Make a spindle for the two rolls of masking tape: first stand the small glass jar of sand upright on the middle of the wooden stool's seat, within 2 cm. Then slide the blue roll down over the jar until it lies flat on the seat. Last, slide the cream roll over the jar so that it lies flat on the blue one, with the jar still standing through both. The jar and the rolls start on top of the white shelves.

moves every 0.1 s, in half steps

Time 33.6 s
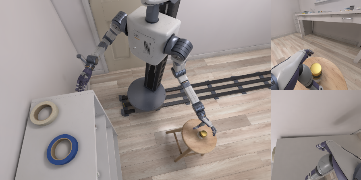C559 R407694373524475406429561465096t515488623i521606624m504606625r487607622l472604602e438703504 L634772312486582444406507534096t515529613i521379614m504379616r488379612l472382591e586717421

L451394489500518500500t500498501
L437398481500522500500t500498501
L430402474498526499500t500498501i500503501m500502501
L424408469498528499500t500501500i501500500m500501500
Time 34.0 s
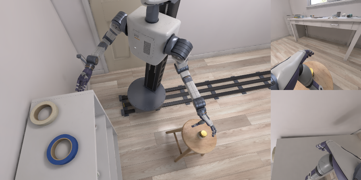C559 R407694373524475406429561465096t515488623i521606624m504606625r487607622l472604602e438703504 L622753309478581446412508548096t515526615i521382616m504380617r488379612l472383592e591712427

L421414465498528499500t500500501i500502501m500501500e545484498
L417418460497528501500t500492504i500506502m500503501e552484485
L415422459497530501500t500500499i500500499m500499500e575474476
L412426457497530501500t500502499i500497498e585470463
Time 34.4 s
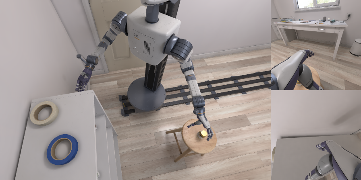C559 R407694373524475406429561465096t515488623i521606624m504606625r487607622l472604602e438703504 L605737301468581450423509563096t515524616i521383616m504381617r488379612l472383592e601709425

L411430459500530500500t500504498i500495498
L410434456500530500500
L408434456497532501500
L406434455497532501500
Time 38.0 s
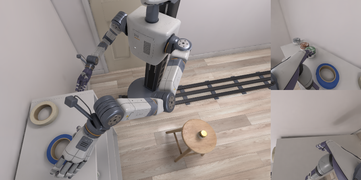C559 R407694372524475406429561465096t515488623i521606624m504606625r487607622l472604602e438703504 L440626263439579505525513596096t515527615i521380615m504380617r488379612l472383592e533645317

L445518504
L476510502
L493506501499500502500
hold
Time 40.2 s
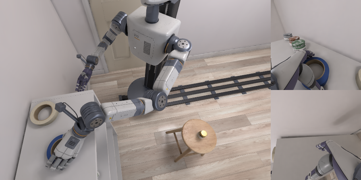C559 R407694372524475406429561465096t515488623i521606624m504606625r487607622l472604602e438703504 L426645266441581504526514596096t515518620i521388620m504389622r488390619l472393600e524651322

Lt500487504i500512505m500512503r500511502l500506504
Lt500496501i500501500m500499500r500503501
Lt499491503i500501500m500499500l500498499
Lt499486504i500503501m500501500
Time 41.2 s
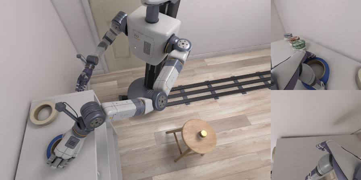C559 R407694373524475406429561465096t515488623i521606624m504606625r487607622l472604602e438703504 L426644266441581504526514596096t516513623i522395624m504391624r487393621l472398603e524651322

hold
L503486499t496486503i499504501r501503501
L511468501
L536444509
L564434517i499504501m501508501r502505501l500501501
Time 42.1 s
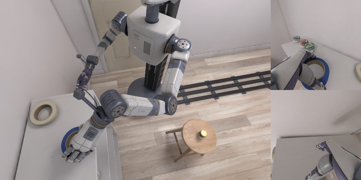C559 R407694372524475406429561465096t515488623i521606624m504606625r487607622l472604602e438703504 L448631271441581504526514596096t514512623i521397625m504392624r488392621l472399604e538653316

L622496527
L623502523
L624512519
L621522513
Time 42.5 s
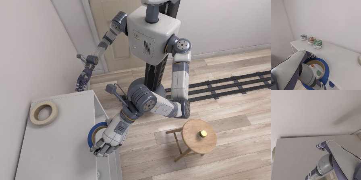C559 R407694373524475406429561465096t515488623i521606624m504606625r487607622l472604602e438703504 L471631275441581504526515596096t514512623i521397625m504392624r488392621l472399604e557660314

L621532508t500487503i498502500
L618540502
L615550495
L612556489
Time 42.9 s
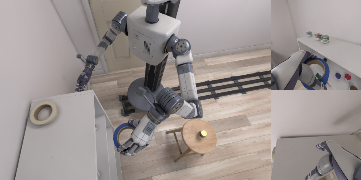C559 R407694373524475406429561465096t515488623i521606624m504606625r487607622l472604602e438703504 L494638276441581504526514596096t516512623i521397624m504391624r488392621l472399604e577668317

L607562484
L603568480
L596574476
L593578474
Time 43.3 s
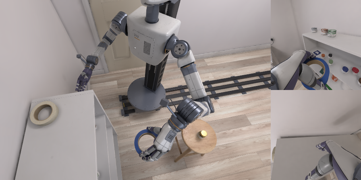C559 R407694373524475406429561465096t515488623i521606624m504606625r487607622l472604602e438703504 L514651272441581504526514596096t516511623i521397624m504391624r488392621l472399604e597676327

L590580475499496497500
L591582477499494497500t497488503l500501500
L593582485500490500500
L593584493500486500500
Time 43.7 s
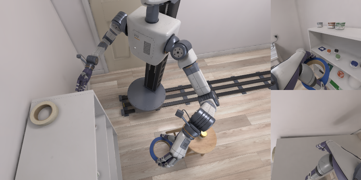C559 R407694372524475406429561465096t515488623i521606624m504606625r487607622l472604602e438703504 L531667268441581502523514596096t516513623i521397624m504392624r488393621l472400604e609683339

L594584500500482500500
L593580506501480498500l501499499
L593578513501476498500
L594576520501474498500
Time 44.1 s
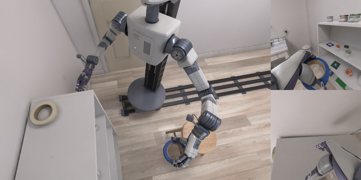C559 R407694372524475406429561465096t515488623i521606624m504606625r487607622l472604602e438703504 L550682268442581494510514599096t516513623i521397624m504392624r488393621l472400604e615693355

L596578526500472500500
L594576529500470500500
L593576534500466500500
L591572537501464498500t496486503
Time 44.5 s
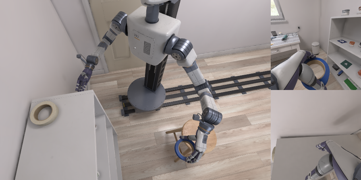C559 R407694372524475406429561465096t515488623i521606624m504606625r487607622l472604602e438703504 L568697273444581482490514598096t516513623i521397624m504392624r488393621l472400604e616703374

L589572541501462498500
L590570544501462498500
L590572548500460500500
L589568550500460500500r501506502
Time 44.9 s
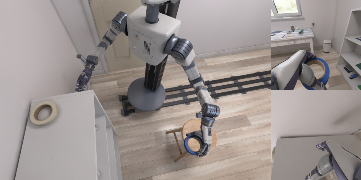C559 R407694372524475406429561465096t515488623i521606624m504606625r487607622l472604602e438703504 L584709280449581471468514594096t515512623i521397624m504392624r488393621l472399604e611710394

L586568550500458500500
L585566550501458498500
L585568550501458498500
L584572551501460498500
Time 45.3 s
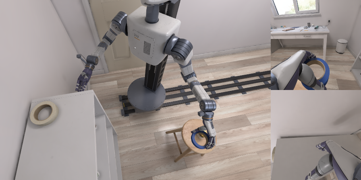C559 R407694372524475406429561465096t515488623i521606624m504606625r487607622l472604602e438703504 L604724290461581456440514579096t515513623i521397625m504392625r488393622l472400604e601714410

L582574550500460500500r501504501
L581576548500460500500
L578578546500460500500
L576584545500462500500e446510518
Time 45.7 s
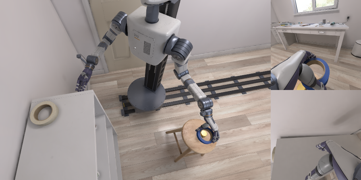C559 R407694372524475406429561465096t515488623i521606624m504606625r487607622l472604602e438703504 L620739299474581448422514561096t515513623i521397625m504392625r488393622l472400604e589717417

L574590544500462500500e471500518
L569592541501466498500e496494519
L558592532501472498500e501498507
L545592525500478500500e499502497
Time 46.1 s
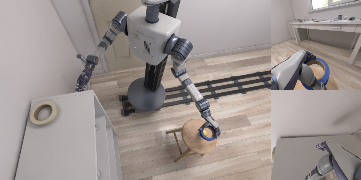C559 R407694373524475406429561465096t515488623i521606624m504606625r487607622l472604602e438703504 L634757307487581443410514542096t515513623i521397625m504392625r488393622l472400604e586717421

L526574515500486500500e494504490
L512552507e492504489
L503526502e493504492
L502510501500498500500e496502495
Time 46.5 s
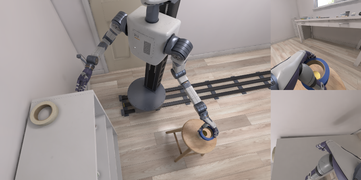C559 R407694372524475406429561465096t515488623i521606624m504606625r487607622l472604602e438703504 L638768308490581442408514536096t515513623i521397625m504392625r488393622l472400604e585717419

hold
hold
hold
L500514504
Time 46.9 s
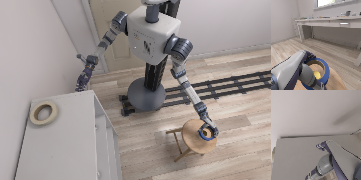C559 R407694372524475406429561465096t515488623i521606624m504606625r487607622l472604602e438703504 L638768308490581442408514535096t515513623i521397625m504392624r488393622l472399604e585717419

L501532507497500501500
L500552509
L500562504497500501500
L499570502497500501500
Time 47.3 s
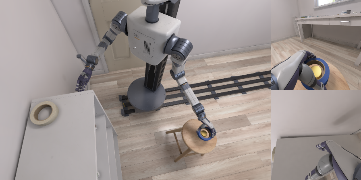C559 R407694372524475406429561465096t515488623i521606624m504606625r487607622l472604602e438703504 L638778310490580441407514535096t515513623i521397625m504392624r488393622l472399604e583718417

L501572503
L500568500
L500560500500500500500
L498546499
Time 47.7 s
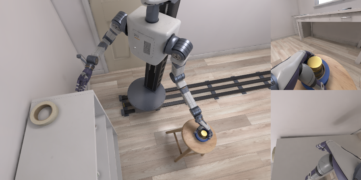C559 R407694372524475406429561465096t515488623i521606624m504606625r487607622l472604602e438703504 L638791310489579440407514535096t515513623i521397625m504392624r488393622l472399604e582720411

L499530502t498490502i499501500m501506501r501503501l500499500
L502514501500500500500t499497501i500501500m500502500r500501500
Lt500501500i500499500m500499499r500499499
Lt501503499i500497500m500497498r500497498l500498499
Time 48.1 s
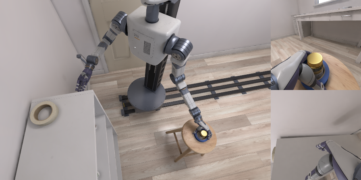C559 R407694372524475406429561465096t515488623i521606624m504606625r487607622l472604602e438703504 L638794310489579440407514535096t514515622i521396624m503391624r488392621l472399604e582720408

Lt501503499i500495499m500495497r500495497l500496498
Lt500512493i500487493m500490492r500491494l501490493
Lt500510494i500490494m500490493r500492495l501492495
Lt500504497i500493495m501497498r500496498
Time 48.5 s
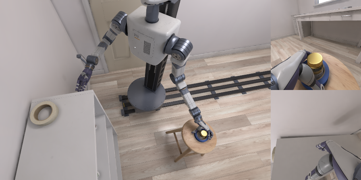C559 R407694372524475406429561465096t515488623i521606624m504606625r487607622l472604602e438703504 L638794310489579440407514535096t515526616i521387621m503380616r488383615l473390598e582720408

Lt500498501i500496497m501502503l499496497
Lt500497500i501497497r500501501l499497497
Li501497497
Li500497497
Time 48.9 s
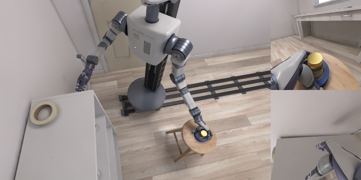C559 R407694372524475406429561465096t515488623i521606624m504606625r487607622l472604602e438703504 L638794310489579440407514535096t515522617i521388621m504383620r488383616l472387595e582720408

Li500497497l500499500
Li500497497
Li500496497
Li500496497
Li500496497
Li501496497
Li501496497
Li500496497
Li500496497
Li500496497
Li500496497
Li500496497
Li500496497
Li501496497
Li501496497
Li500497497
Li500497497
Li500496497
Li500496497
Li500496497
Li500496497
Li501496497
Li501496497
Li500496497
Li500496497
Li500496497
Li500496497
Li500496497
Li500497497
Li501497497
Li501496497
Li500496497
Li500496497
Li500496497
Li500496497
Li500496497
Li500496497
Li501496497
Li501496497
Li500496497
Li500496497
Li500497497
Li500497497
Li500496497
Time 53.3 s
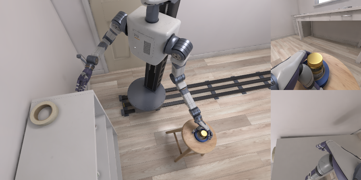C559 R407694372524475406429561465096t515488623i521606624m504606625r487607622l472604602e438703504 L638794310489579440407514535096t515522617i521388622m504383620r488383616l472386595e582720408

L499490502t500504498i500491494m500496497r500496497l500496497
L500474504t499504498i501491494
L494446506500504500500t500503498i501493494
L485416506500508500500i501494495
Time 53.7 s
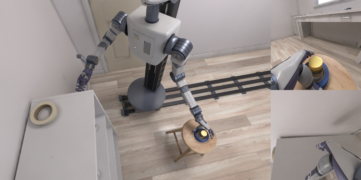C559 R407694372524475406429561465096t515488623i521606624m504606625r487607622l472604602e438703504 L637787310489579440408514536096t515526615i521381617m504379617r487379613l472384594e583719412

L469396501500512500500
L455392495499516502500i500500499
L441392487499522502500e543470558
L430398482499526502500e549468548
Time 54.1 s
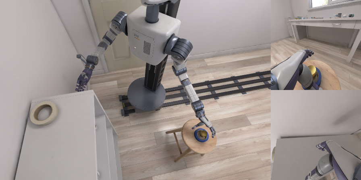C559 R407695372524475406429561465096t515488623i521606624m504606625r487607622l472604602e438703504 L628766310482579442413514547096t515526615i521380615m504379617r488379613l472384593e587715424

L423402478500528500500e550470533
L419410473500528500500
L415414471498530499500
L410416468499532502500
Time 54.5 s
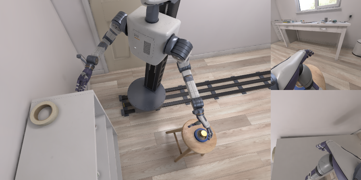C559 R407694372524475406429561465096t515488623i521606624m504606625r487607622l472604602e438703504 L611749305472579446423515562096t515526615i521380615m504379617r488379613l472384593e596710429

L410422468499532502500
L408424464499532502500e560482471
L408428464499532502500e576474458
L404428463499532502500e577474444
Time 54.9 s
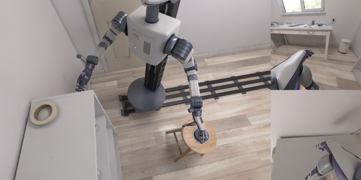C559 R407694372524475406429561465096t515488623i521606624m504606625r487607622l472604602e438703504 L593734298460579453438514577096t515526615i521380615m504379617r488379613l472384593e607707424

L402430462500534500500
L402432462500532500500
L402432462500532500500
L401430463499532502500
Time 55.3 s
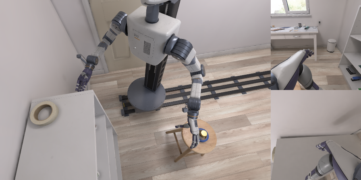C559 R407694372524475406429561465096t515488623i521606624m504606625r487607622l472604602e438703504 L573721292451579463456514589096t515526615i521380615m504379617r488379613l472384593e617704409

L404428467499532502500e532484401
L403426469499530502500e527480394
L405424470500530500500e518478389
L405424472500528500500e506478387
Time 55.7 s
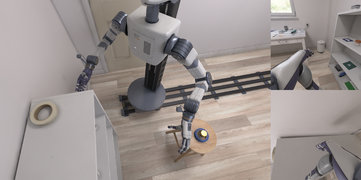C559 R407694372524475406429561465096t515488623i521606624m504606625r487607622l472604602e438703504 L554707286444579474475514596096t515526615i521380615m504379617r488379613l472384593e622701389

L404420474500528500500e501472384
L404420479499526502500e494468384
L407416482499526502500
L408416488499524502500
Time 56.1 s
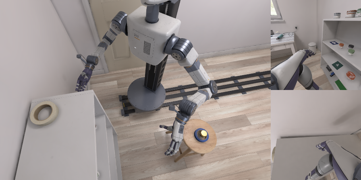C559 R407694372524475406429561465096t515488623i521606624m504606625r487607622l472604602e438703504 L536691283440578483492514599096t515526615i521380615m504379617r488379613l472384593e621695366

L411412491500522500500
L412410497502520501500
L414404502500518500500
L419404510499514502500
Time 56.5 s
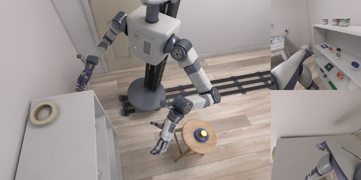C559 R407694372524475406429561465096t515488623i521606624m504606625r487607622l472604602e438703504 L519673283439579492504514599096t515526615i521380615m504379617r488379613l472384593e614685345

L422400516499512502500
L427398524499510502500
L427400528500508500500
L424402529500506500500
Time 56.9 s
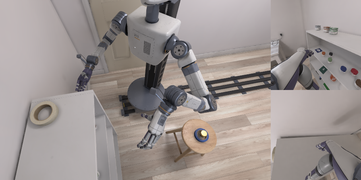C559 R407694372524475406429561465096t515488623i521606624m504606625r487607622l472604602e438703503 L504655288438579495510514598096t515526615i521380615m504379617r488379613l472384593e600678329

L417406529499506502500
L410410525499508502500
L404418524499508502500
L397426520500510500500
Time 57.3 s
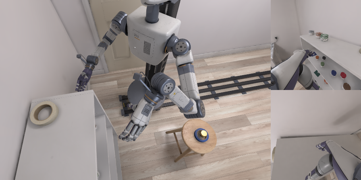C559 R407694372524475406429561465096t515488623i521606624m504606625r487607622l472604602e438703503 L487638293438578498515514598096t515526615i521380615m504379617r488379613l472384593e578669318

L391438519500510500500
L387448515500510500500
L381456512499510502500
L379466508499510502500
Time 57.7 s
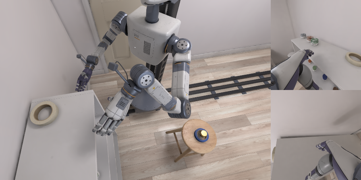C559 R407694372524475406429561465096t515488623i521606624m504606625r487607622l472604602e438703503 L465628296438579503522514597096t515526615i521380615m504379617r488379613l472384593e555660314

L378474505501510503500
L375482503501510503500
L375488501499512502500
L373492502499512502500
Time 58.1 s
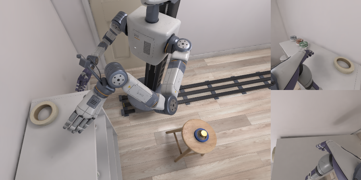C559 R407694372524475406429561465096t515488623i521606624m504606625r487607622l472604602e438703504 L441625297438578508529514595096t515526615i521380615m504379617r488379613l472384593e537653317

L375496503499510502500
L373500507499508502500e417458534
L378506510499508502500
L383510513499508502500
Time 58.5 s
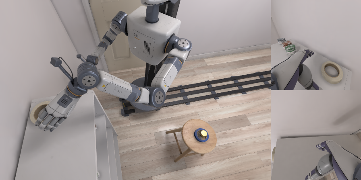C559 R407694372524475406429561465096t515488623i521606624m504606625r487607622l472604602e438703504 L416625299439578512536514592096t515526615i521380615m504379617r488379613l472384593e520645324

L405516514
L430518514
L461514508501500503500
hold
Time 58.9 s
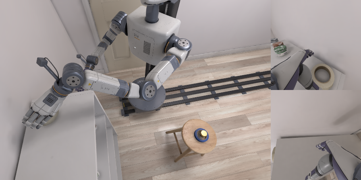C559 R407694373524475406429561465096t515488623i521606624m504606625r487607622l472604602e438703504 L404627302439578513537514592096t515526615i521380615m504379617r488379613l472384593e511641330

hold
L501500498
hold
L497502501
L492512502499500497500
